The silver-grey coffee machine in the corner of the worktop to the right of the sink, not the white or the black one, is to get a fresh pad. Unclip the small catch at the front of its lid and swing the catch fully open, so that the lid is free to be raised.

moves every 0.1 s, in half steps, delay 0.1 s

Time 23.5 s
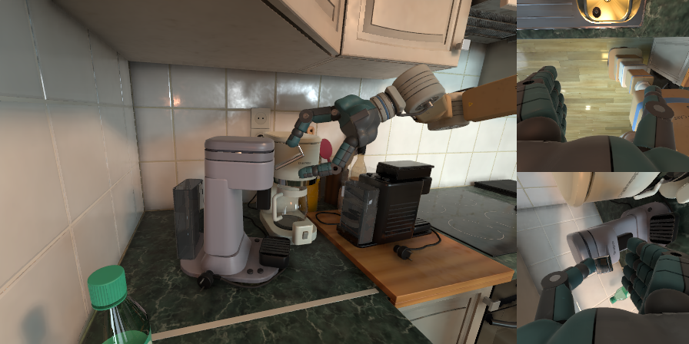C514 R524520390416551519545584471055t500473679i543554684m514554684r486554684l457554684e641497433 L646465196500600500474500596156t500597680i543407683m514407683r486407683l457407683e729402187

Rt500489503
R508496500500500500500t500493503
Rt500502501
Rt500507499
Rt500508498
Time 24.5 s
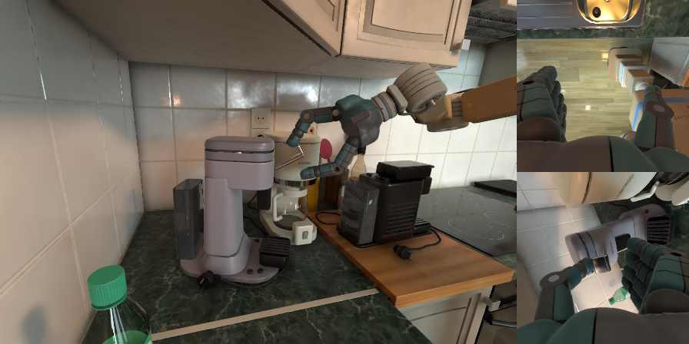C514 R525520390417552520546584471057t500471680i543554684m514554684r486554684l457554684e641498432 L646465196500600500474500596156t500597680i543407683m514407683r486407683l457407683e729402187

hold
Rt500509498
R504496496t500507499
R499490496t500504500
R496486490500500497500t500500501
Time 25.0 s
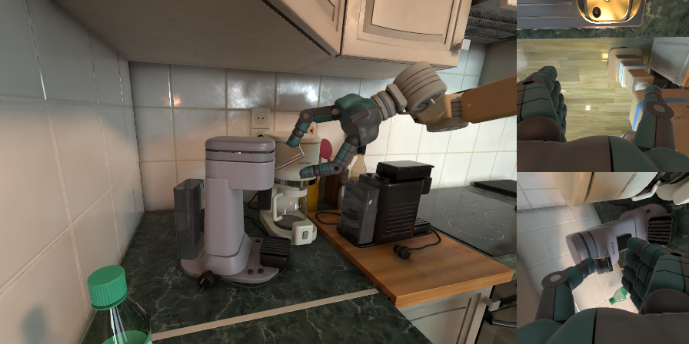C514 R524519390417552520546584471053t500475679i543554684m514554684r486554684l457554684e640498432 L646465196500600500474500596156t500597680i543407683m514407683r486407683l457407683e729403187

R493484481499498493500t500496502
R494490467498496486500t500494502
R493500455498492477500t500495501
R493514443498490469500t500497500
R494528439499488467500
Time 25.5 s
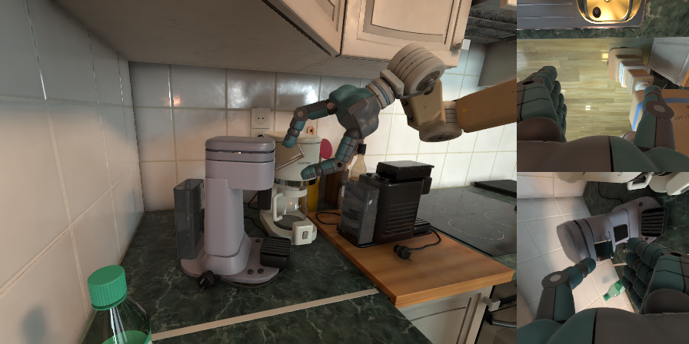C514 R522518383423562517556578472056t500472681i543554684m514554684r486554684l457554684e631504426 L646465196499600500474500596156t500597680i543407683m514407683r486407683l457407683e729402187

R497542439499486467500
R500556442501486469500
R501566455502490476500
R504576472503492483500
R504584490504494490500
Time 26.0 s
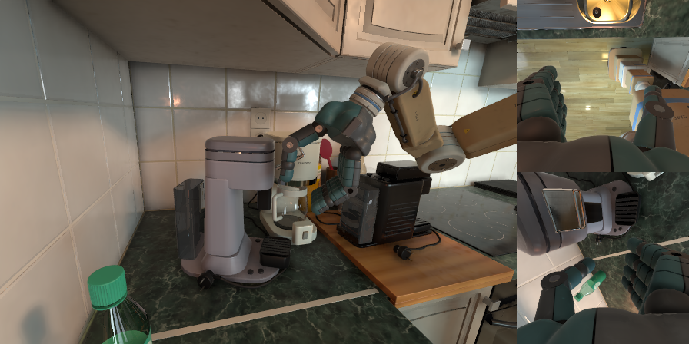C514 R520535368444582509580557481057t500471681i543554684m514554684r486554684l457554684e617521404 L646465196500600500474500596156t500597680i543407683m514407683r486407683l457407683e729403187

R506586506504494496500
R505586514503494497500
R501584518503494497500
R497582523503494497500
R494582525503494494500
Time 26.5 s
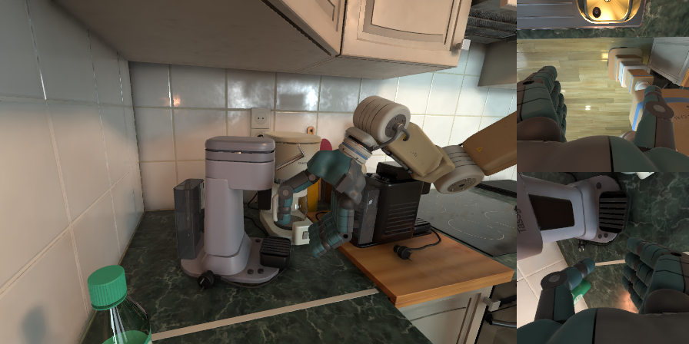C514 R520559370448585509584553488057t500471681i543554684m514554684r486554684l457554684e624533398 L646465196499600500474500596156t500597680i543407683m514407683r486407683l457407683e729403187

R492574530503496494500
R489560532503498497500
R491542531
R494528528501500504500
R497514520
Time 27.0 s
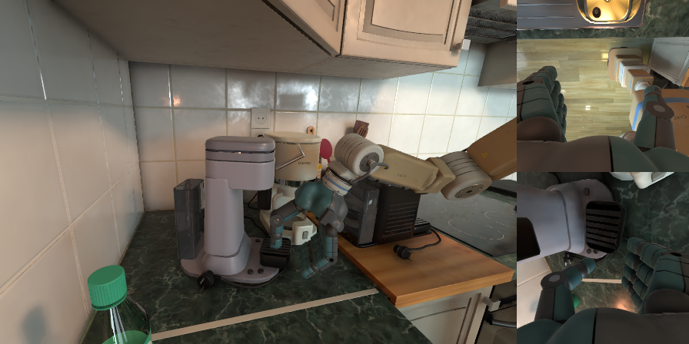C514 R517577378450586509586550492057t500471681i543554684m514554684r486554684l457554684e628537396 L646465196499600500474500596156t500597680i543407683m514407683r486407683l457407683e729403187

hold
R501494501
hold
hold
hold
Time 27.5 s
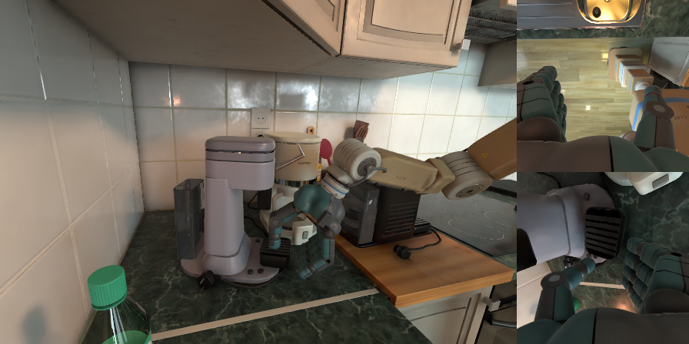C514 R517578379449586510585551492057t500471681i543554684m514554684r486554684l457554684e629537397 L646465196500600500474500596156t500597680i543407683m514407683r486407683l457407683e729403187

hold
R503498500
hold
hold
hold
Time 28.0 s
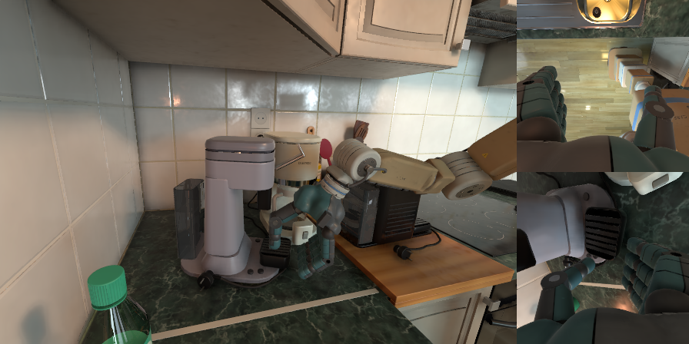C514 R517579380449586510585552492057t500471681i543554684m514554684r486554684l457554684e629537397 L646465196500600500474500596156t500597680i543407683m514407683r486407683l457407683e729403187

R497500503
R493506507
R488506508
R486504508
R483500505501500501500
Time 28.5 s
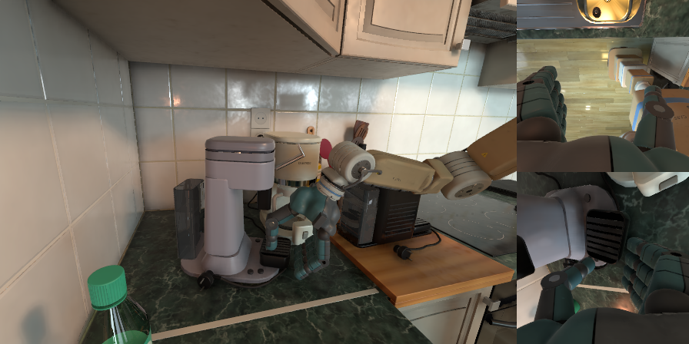C514 R514580381449586510585551492057t500471681i543554684m514554684r486554684l457554684e628536397 L646465196499600500474500596156t500597680i543407683m514407683r486407683l457407683e729403187

R483496502501500504500
R484494501
R483496502
R482496501501500501500
R483496502
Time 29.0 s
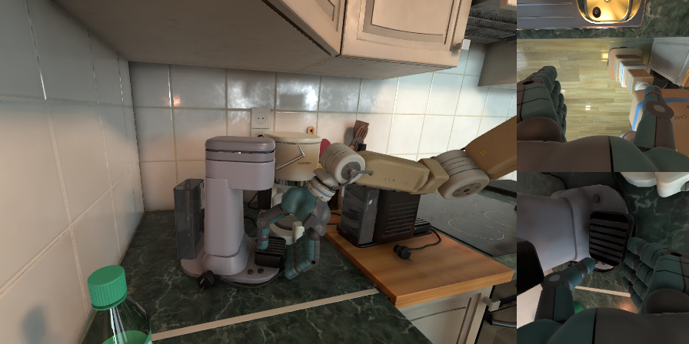C514 R509581382448585510585553493057t500471681i543554684m514554684r486554684l457554684e625535395 L646465196499600500474500596156t500597680i543407683m514407683r486407683l457407683e729403187

R484496501500500503500
R486496502
R484494501500498503500
R484494501
R486496502i500501500m500501500r500501500l500501500
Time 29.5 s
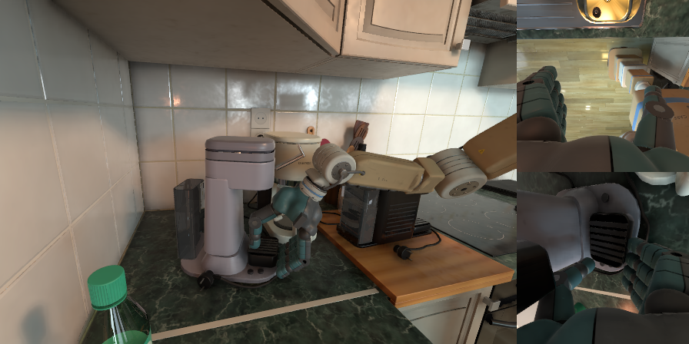C514 R504581383447584510584554493058t500471681i543555684m514555684r486555684l457555684e621534393 L646465196499600500474500596156t500597680i543407683m514407683r486407683l457407683e729403187

R486496502i500499500m500499500r500499500l500499500
R487496501501498504500i500498500m500498500
Ri500496500m500496500r500496500l500496500
Ri500495500m500495500r500495500l500495500
Ri500494500m500494500r500494500l500494500
